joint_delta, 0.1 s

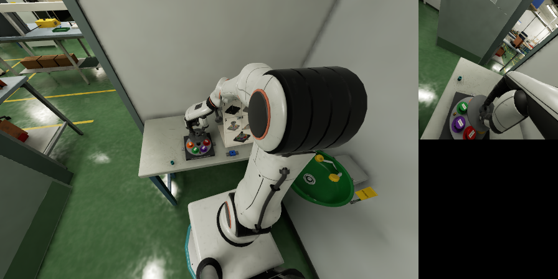R joints 10 2 123 29 63 -119, 507 59 137, 0 0 -100, 44 90 0, 9, tips 22 44 176, 23 85 178, 9 63 89, -14 60 80, -31 60 73. Torso joints 518. Base. Head -16 52. Camera 13 135 717, 58 -17 -79, -28 -96 0

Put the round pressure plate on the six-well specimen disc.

R501510494496506502491t502519495i503481493m500500500r500500500l501500500 B500500500
